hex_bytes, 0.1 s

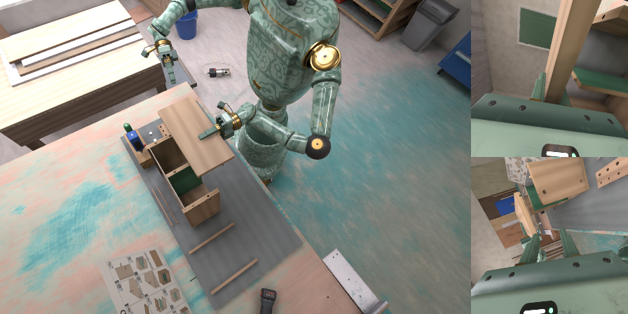R -232 823 771, 28 47 -84, -14 88 45, 40. L -92 821 486, -83 0 -55, 0 100 0, 16. Base. Camera 1183, 3 89 45, 100 -4 0

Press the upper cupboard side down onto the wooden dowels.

800800800800800800A338077FD80481C7FF7EFFFF807801800
